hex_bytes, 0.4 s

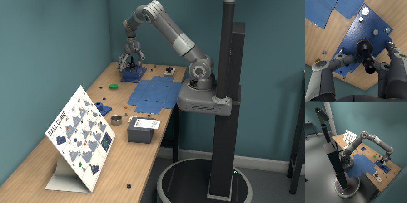R -136 884 2264, 4 100 3, -94 4 -33, 5, tips 0 -17 157, 30 95 176, 0 11 159, -30 94 176. Base. Camera 953, 0 45 89, 100 1 0

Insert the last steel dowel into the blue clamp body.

8007F9757800800800FFF800800800800800800800800800800800800800800800
